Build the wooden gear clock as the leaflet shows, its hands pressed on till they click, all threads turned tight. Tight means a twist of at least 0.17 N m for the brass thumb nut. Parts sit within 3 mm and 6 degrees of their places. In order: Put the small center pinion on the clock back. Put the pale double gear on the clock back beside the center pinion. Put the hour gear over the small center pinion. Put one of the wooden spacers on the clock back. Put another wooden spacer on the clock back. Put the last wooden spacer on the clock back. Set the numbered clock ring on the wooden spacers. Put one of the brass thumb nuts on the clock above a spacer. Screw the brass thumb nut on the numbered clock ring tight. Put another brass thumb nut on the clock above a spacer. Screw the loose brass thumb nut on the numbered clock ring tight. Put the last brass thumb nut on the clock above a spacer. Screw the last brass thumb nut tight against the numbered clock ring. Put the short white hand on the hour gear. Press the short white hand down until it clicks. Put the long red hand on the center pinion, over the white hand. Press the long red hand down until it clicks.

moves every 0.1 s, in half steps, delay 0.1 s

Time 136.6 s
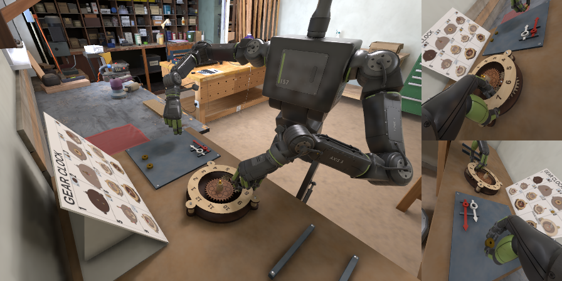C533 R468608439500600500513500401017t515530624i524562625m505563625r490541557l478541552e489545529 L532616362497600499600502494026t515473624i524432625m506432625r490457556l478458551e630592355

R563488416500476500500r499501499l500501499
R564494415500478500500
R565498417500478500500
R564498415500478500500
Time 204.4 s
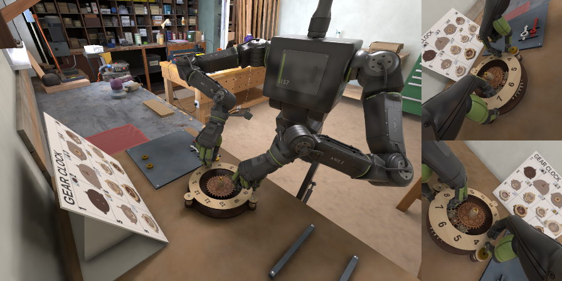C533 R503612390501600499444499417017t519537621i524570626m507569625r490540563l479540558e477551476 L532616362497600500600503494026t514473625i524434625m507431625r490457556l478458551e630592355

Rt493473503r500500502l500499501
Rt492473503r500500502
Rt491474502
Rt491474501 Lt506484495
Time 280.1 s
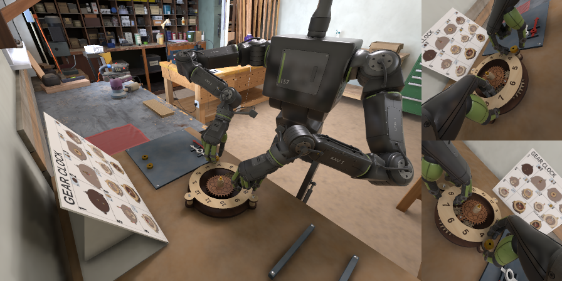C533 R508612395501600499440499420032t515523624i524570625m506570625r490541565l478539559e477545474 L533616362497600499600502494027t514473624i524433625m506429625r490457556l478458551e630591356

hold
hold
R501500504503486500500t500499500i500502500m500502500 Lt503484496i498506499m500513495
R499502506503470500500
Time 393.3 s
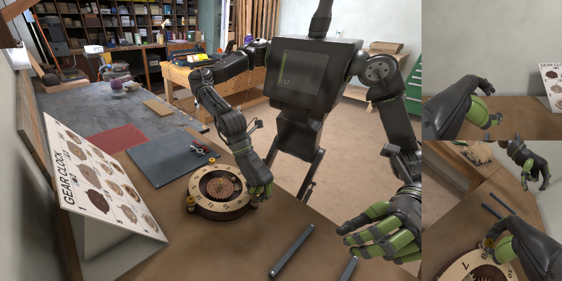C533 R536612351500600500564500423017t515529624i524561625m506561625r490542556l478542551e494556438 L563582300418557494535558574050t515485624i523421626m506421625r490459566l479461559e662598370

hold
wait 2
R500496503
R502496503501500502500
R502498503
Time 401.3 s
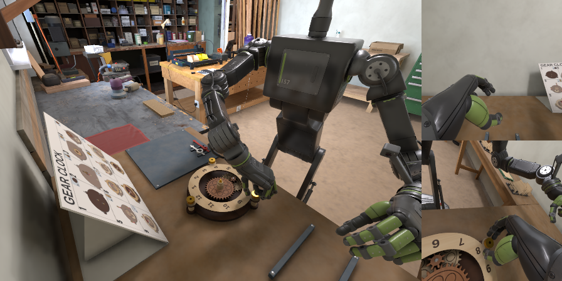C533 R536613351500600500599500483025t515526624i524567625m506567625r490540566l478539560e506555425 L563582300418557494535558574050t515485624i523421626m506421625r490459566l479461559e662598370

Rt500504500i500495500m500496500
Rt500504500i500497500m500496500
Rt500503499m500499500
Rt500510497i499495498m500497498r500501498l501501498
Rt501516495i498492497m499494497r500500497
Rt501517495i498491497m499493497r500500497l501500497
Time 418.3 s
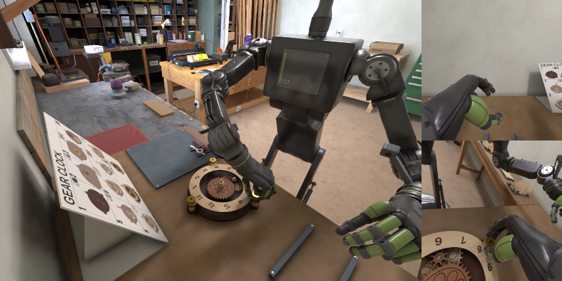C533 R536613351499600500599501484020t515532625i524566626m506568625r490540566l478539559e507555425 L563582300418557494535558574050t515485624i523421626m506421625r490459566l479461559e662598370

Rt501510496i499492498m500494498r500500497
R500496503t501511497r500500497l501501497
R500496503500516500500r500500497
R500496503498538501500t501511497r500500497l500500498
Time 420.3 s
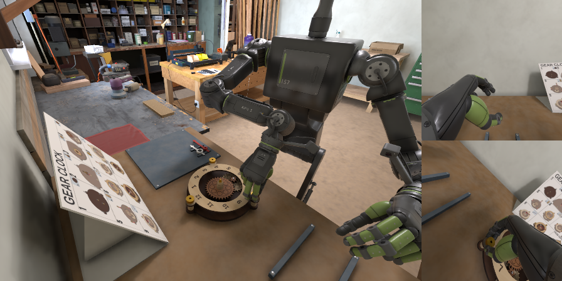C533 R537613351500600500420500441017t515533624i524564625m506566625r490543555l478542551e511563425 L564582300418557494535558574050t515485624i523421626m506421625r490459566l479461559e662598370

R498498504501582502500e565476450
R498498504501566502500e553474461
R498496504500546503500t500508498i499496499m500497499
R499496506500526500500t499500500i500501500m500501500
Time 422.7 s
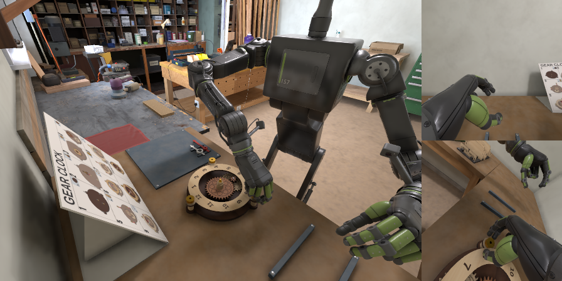C533 R536613351500600500570501429030t515524624i524569625m506569625r490541566l478539560e495552436 L563582300418557494535558574050t515485624i523421626m506421625r490459566l479461559e662598370

R500498503500418500500t500505500i500495500m500496500r500499500l501500500
R501496502497428500500t500504500i500495500m500496500
R501498502497444500500t500503500i500495500m500496500
R500498503498468501500t500498500i500495500m500496500
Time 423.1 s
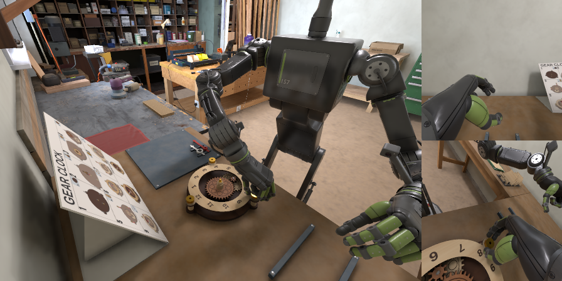C533 R536613351500600501595500470022t515528624i524565625m506566625r490540566l479539560e503556428 L563582300418557494535558574050t515485624i523421626m506421625r490459566l479461559e662598370

R500498503501486502500i500495500m500496500r500501500
R500498503500498500500i500497500m500496500
R498498504500504500500t500504499i499498499m500499499
Rt500512497i499495498m500497498r500500498l500501498
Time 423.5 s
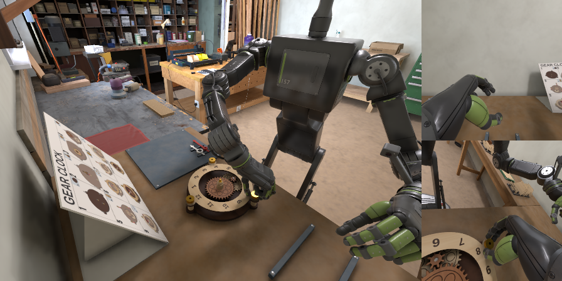C533 R536613351500600500599500484020t515526624i524561626m506562625r490540566l479539560e507556425 L564582300418557494535558574050t515485624i523421626m506421625r490459566l479461559e662598370

Rt501517496i499492497m500494497r500500497l500500497
Rt501516496i499491497m500492497r500500497l501500497
Ri498490497r500500497l501500497
R500496503498504501500r500500497
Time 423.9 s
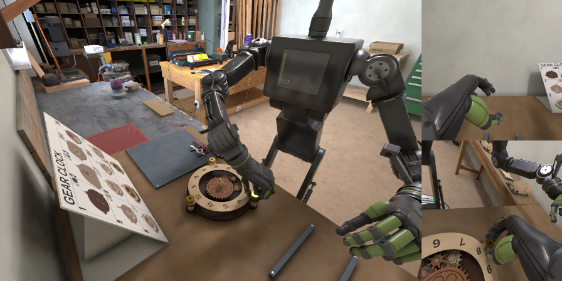C533 R536613351500600501599500483017t515530624i524561625m506562625r490540563l479539557e507556425 L563582300418557494535558574050t515485624i523421626m506421625r490459566l479461559e662598370

R500496503498522501500r500500497l500500498
R500498503500546500500r500500497l500500498e462498533
R501498504500568500500
R499498506500580500500t503516496r500501497l500501498
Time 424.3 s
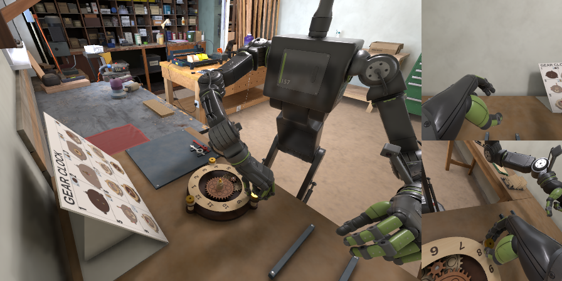C533 R536613351500600501592501461017t514529624i524560625m506562625r490540559l479539554e499555432 L563582300418557494535558574050t515485624i523421626m506421625r490459566l479461559e662598370

R499498506500578500500
R501498504500572500500
R501500504500570500500i498491497r500501499l500501499
R502500506500570500500e490492510
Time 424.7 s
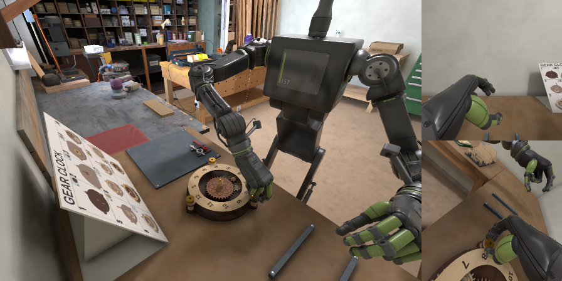C533 R536613351500600500557500418017t514530624i524560625m506562625r490541557l479540552e492550438 L563582300418557494535558574050t515485624i523421626m506421625r490459566l479461559e662598370

R502500506501568502500e502532509
R501500504501572502500t505515495m499491496r499501499l500501499e513548500
R500500503500582503500
R501500502500592503500
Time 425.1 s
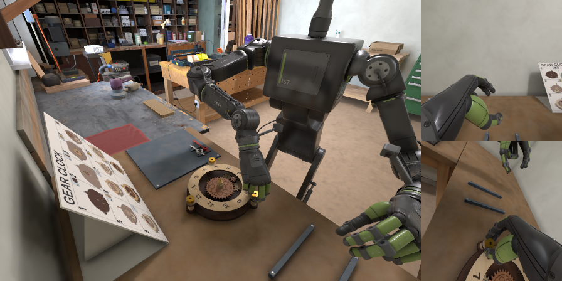C533 R536613351500600501509501400016t514530624i524560626m506562625r490542556l478542551e493557439 L563582300418557494535558574050t515485624i523421626m506421625r490459566l479461559e662598370

R502498503500598503500
R502498503501602502500
R501498502501604502500e569522442
R503498500501604502500
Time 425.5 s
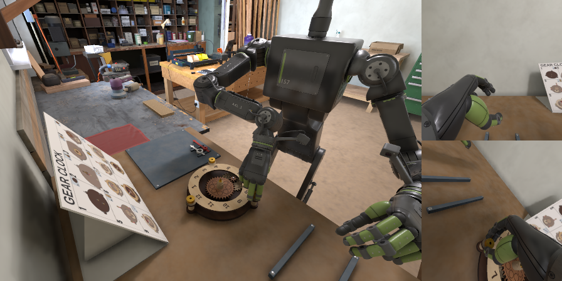C533 R536613351500600500441501419017t515530624i524561626m505562625r490542556l478542551e504562430 L563582300418557494535558574050t515485624i523421626m506421625r490459566l479461559e662598370

R503498500501600502500e579500439
R504498502501592502500m500493498r500501500e573478441
R504498502501576502500e563474451
R504498502501558502500t503513497i499493498m500494498e553480464
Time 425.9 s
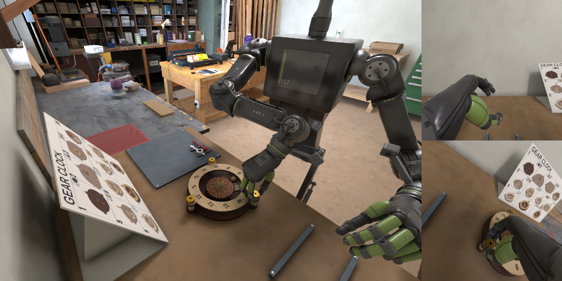C533 R536613351500600500403500476017t515530624i524560625m505562625r490543556l478542551e518560419 L563582300418557494535558574050t515485624i523421626m506421625r490459566l479461559e662598370

R504498502501538502500t501505499i500497499m500497499
R504498502501520502500t500499500i500501500m500500499r500499500
R502498503502504499500t500497500i500503500m500503500
R501498504502494499500t501495500i499505500m500504500
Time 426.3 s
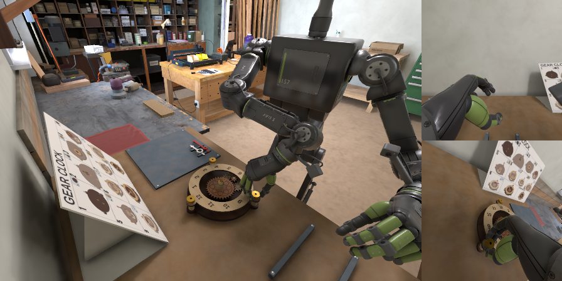C533 R537613350499600500400499500019t514528624i524562626m505564625r490542556l478542551e523559416 L563582300418557494535558574050t515485624i523421626m506421625r490459566l479461559e662598370

R501500504500476500500t501494500i499509500m500506500r500499504l500499501
R501498504500458500500t500497500i500507500l501498505
R498498504500438500500i500503500m501502500r500499507l500498504e446486525
R498498504500420500500l500500504
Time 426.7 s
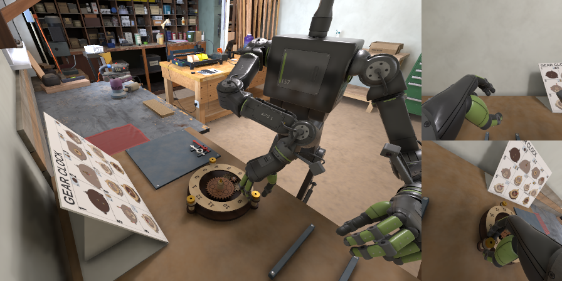C533 R537613350500600501403500477032t515523624i524570626m506570625r490541560l478540554e515558419 L564582300418557494535558574050t515485624i523421626m506421625r490459566l479461559e662598370

R498498507500408500500t500501500r500499505l501499504
R499496506499402498500r500500502l501499504e426478552
R499498506500398497500r500500502
R501498504500398497500e441474551
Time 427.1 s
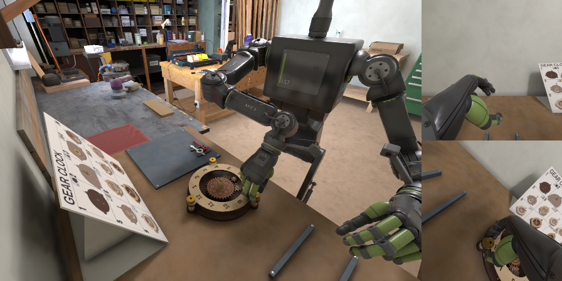C533 R537613351499600500432500426031t515524624i523570626m506570625r490540565l479539558e504555427 L563582300418557494535558574050t515485624i523421626m506421625r490459566l479461559e662598370

R500498503499398498500
R498496504499402498500e463466535
R497496502500412497500
R497496500499428498500
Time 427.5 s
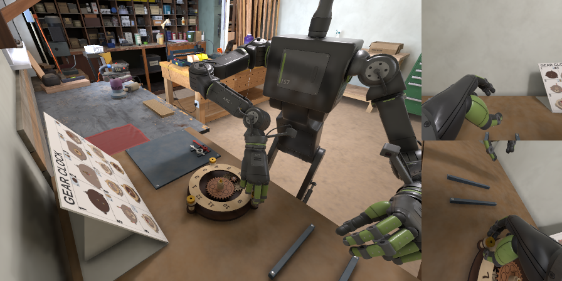C533 R537614352499600501501501400031t515524624i523570626m506569625r490540566l479539559e493549437 L563582300418557494535558574050t515485624i523421626m506421625r490459566l479461559e662598370

R497498500499434498500
R498496501499436498500
R498496501499434498500
R500496503499432498500
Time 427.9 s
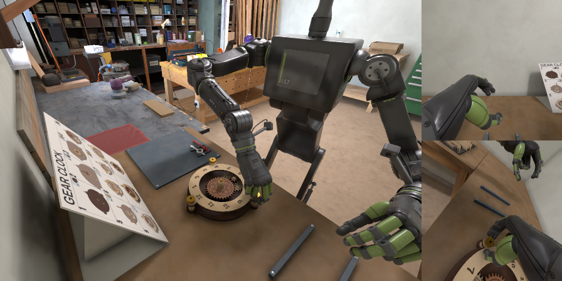C533 R536613351499600501555501416031t515524624i523570626m506569625r490540566l479539559e493549437 L563582300418557494535558574050t515485624i523421626m506421625r490459566l479461559e662598370

R501498502499428498500t500502500i500498500m500499500e534546475
R500498503500420500500t501507499i500495499m500496499r500500498l500500499
R500498503500422500500t500504500i500494500m500495500r500499500l500500501
R501496502497434500500t500503500i500495500m500496500r500500501l500500501
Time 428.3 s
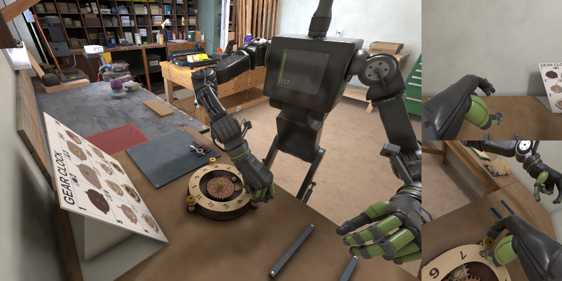C533 R536613351500600501587501451026t515526624i523568625m506568625r490540566l479539559e498555432 L563582300418557494535558574050t515485624i523421626m506421625r490459566l479461559e662598370

R500498503497454500500t500502501i500495500m500496501r500500501
R498498504500476500500t500498500i500501499m500495500
R498498504501492502500t499500500i500498500m500499500
R497498502500500503500t500507498i499495499m500498498r500500499l501500499
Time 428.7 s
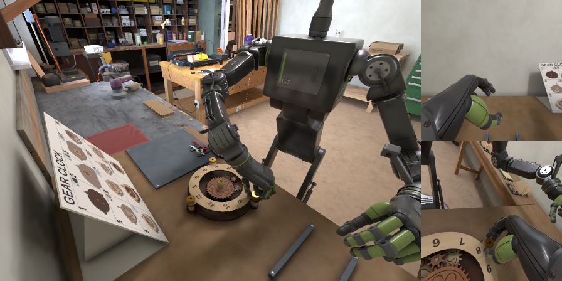C533 R536613351500600501599500484021t515528624i524565625m506563626r490540566l478539560e507555425 L564582300418557494535558574050t515485624i523421626m506421625r490459566l479461559e662598370

R498498504498504501500t501512497i499492498m500495497r500500497l501500497
Rt501513496i499492497m499494497
Rt502513496i499491497m499493497r500500497l501500497
Rt502514496m500492497r500500497l501500497
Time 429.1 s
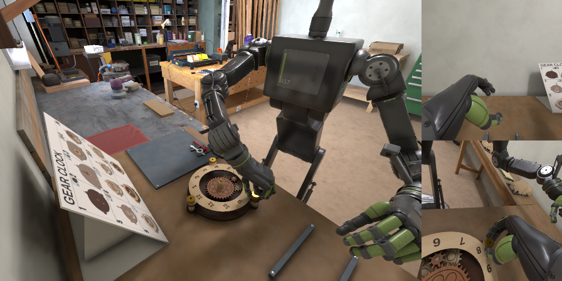C533 R536613351500600500599500483018t514531623i524563625m506563625r490540564l479539557e506556425 L563582300418557494535558574050t515485624i523421626m506421625r490459566l479461559e662598370

Ri498491497m500492497r500500497
R500496503500512500500r500500497l500500498
R500498503500532500500t502509498i499493498m500495498r500500497l500500498
R498498504500554500500l500501498e456496538
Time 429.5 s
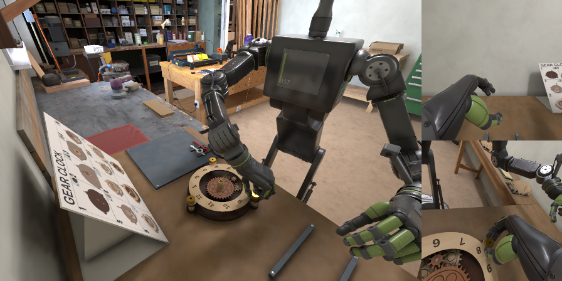C533 R536613351500600500597500477017t514530624i524563625m506563625r490540560l479539554e504556428 L564582300418557494535558574050t515485624i523421626m506421625r490459566l479461559e662598370

R499498506501572502500r500501498l500501498
R499498506501580502500t502511497m500494498
R501498504500578500500t502513497i498492498r500501499l500501499
R501498504500572500500t503514495i498491497m499492497r500501499
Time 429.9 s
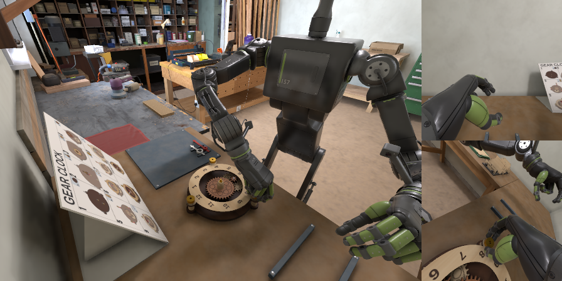C533 R536613351499600501573501432018t514531624i524563625m507564625r490541558l479540552e494552437 L563582300418557494535558574050t515485624i523421626m506421625r490459566l479461559e662598370

R502500506498570501500t503514496l500501499e484478515
R502500506498568501500r499501499l500501499e494512512
R504498505500570500500i498490497r499501499e506544508
R502498503500576500500
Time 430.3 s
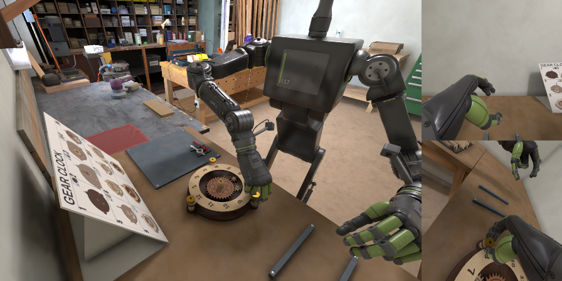C533 R536613351499600500531501405017t515531624i524563625m506563625r490542556l478542551e492554440 L563582300418557494535558574050t515485624i523421626m506421625r490459566l479461559e662598370

R502500503500586500500
R502500503500594503500
R501498502500600503500
R501498502501602502500
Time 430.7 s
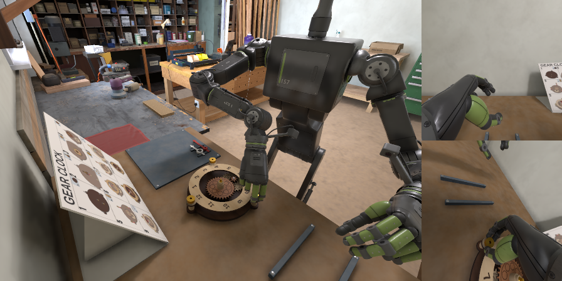C533 R536613351500600500467500405017t515531624i524563625m506563625r490542556l478542551e499560434 L563582300418557494535558574050t515485624i523421626m506421625r490459566l479461559e662598370

R501498502501604502500
R503498500501604502500e581512438
R503498500501596502500t501515495i498492497m500494498r500501500e575488440
R501498502501586502500e568474444
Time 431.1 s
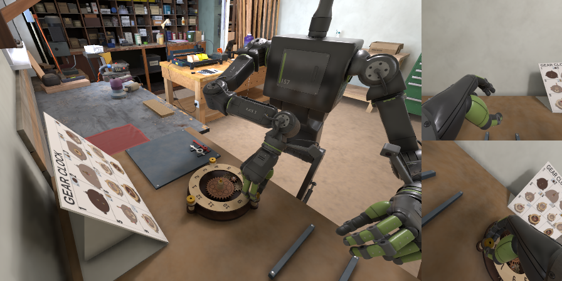C533 R537613351500600500416500445017t515530624i524562625m506562625r490542556l478542551e510564426 L563582300418557494535558574050t515485624i523421626m506421625r490459566l479461559e662598370

R501498502501570502500e558476457
R501498502501552502500t502509498i500495499m500496499e547484470
R501498502501530502500t501502500i500499500m500499500
Rt501498500i500502500m500501500
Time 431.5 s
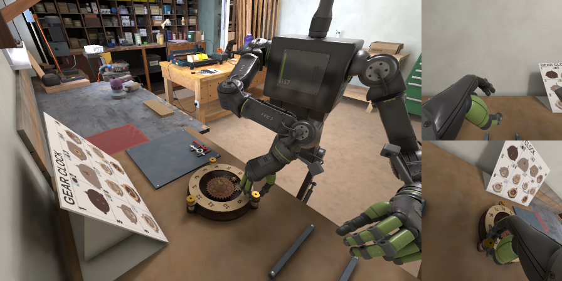C533 R537613350499600500400499497018t513530624i524562625m506563625r490543556l478542551e522559416 L563582300418557494535558574050t515485624i523421626m506421625r490459566l479461559e662598370

R501500504502500499500t501497500i500504500m500503499
R501498504502488499500t501496500i500505500m500505500
R501498504500468500500m500504500
R501498504500448500500t501498500i500503500m500503500r500498503l500499503e457490519
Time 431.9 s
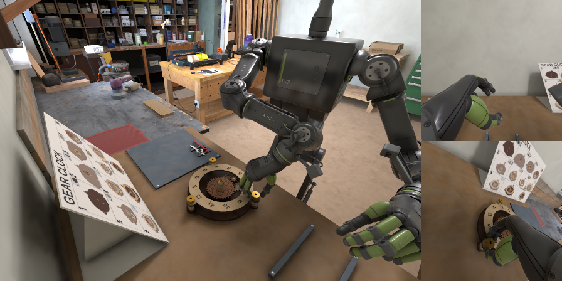C533 R537613350500600500400500493026t514526624i524567625m506567625r490543556l478542551e520559417 L563582300418557494535558574050t515485624i523421626m506421625r490459566l479461559e662598370

R499498506500430500500r500497504
R499498506500416500500m501501500r500498506l501498506
R499498506500406497500i500501500l500499503e427478546
R499498506500400497500r500499503l500500503
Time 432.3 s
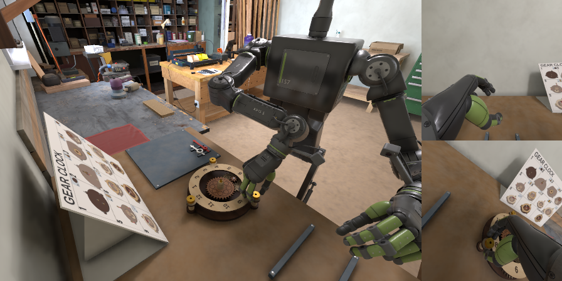C533 R537614351499600501419500441030t514524624i524569625m506569625r490540562l478540556e506556426 L563582300418557494535558574050t515485624i523421626m506421625r490459566l479461559e662598370

R499496506499398498500r500500502l500500502e433474554
R501498504499398498500r500500502
R500496503499400498500l501500501
R500498503500404497500r500500502l501500501e472462523
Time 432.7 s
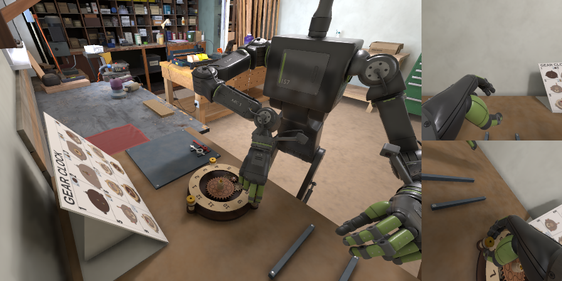C533 R537614351499600501481501402030t514524624i524570625m506569625r490540565l478540558e494551436 L563582300418557494535558574050t515485624i523421626m506421625r490459566l479461559e662598370

R497496502500418497500r500501501
R496494501499432498500l500499501
R497496500499436498500
R497498500499436498500
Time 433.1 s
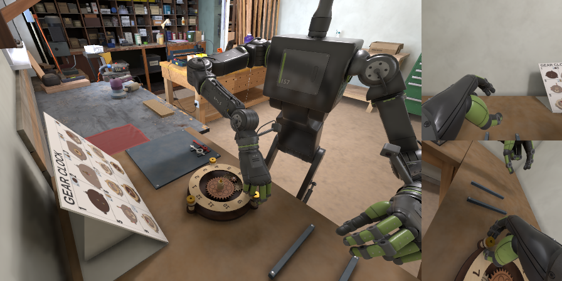C533 R536613351499600501538501408030t514524624i524570625m507569625r490540566l479539559e492546438 L563582300418557494535558574050t515485624i523421626m506421625r490459566l479461559e662598370

R500498500499434498500
R501496502499434498500t501501500i500498500m500498500e524546485
R501496502499426498500t501503500i500499500m500499500
R500498503498418501500t500501500i500499500m500498500
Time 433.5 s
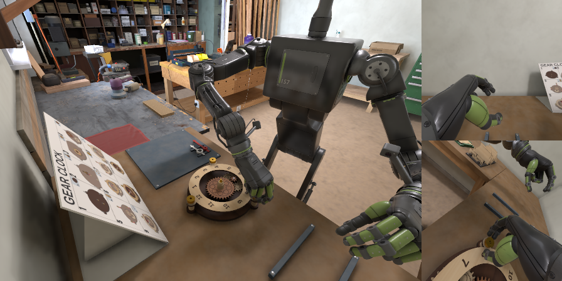C533 R536613351500600501577501436029t515525624i524569625m506569625r490540566l478539559e496554434 L563582300418557494535558574050t515485624i523421626m506421625r490459566l479461559e662598370

R500498503498424501500t500503500i500496500m500496500
R500498503499440498500t500503500m500496500
R500496503499462498500t500503500i500496500m500496500
R500498503498482501500t500503500i500496500m500495500
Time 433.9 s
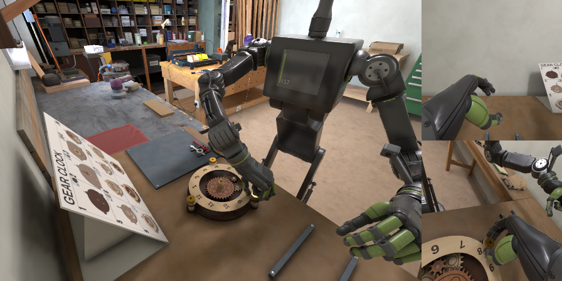C533 R536613351501600500598499480022t515528624i524565625m506565625r490540566l478539559e506556425 L564582300418557494535558574050t515485624i523421626m506421625r490459566l479461559e662598370

R498498504t500498500i500496500m500501500
R498498504501502502500t500501500i500499500m500499500
Rt500508498i499497499m500496498r500500499l500500499
Rt501514496i499494498m499492497r500500497l501500497
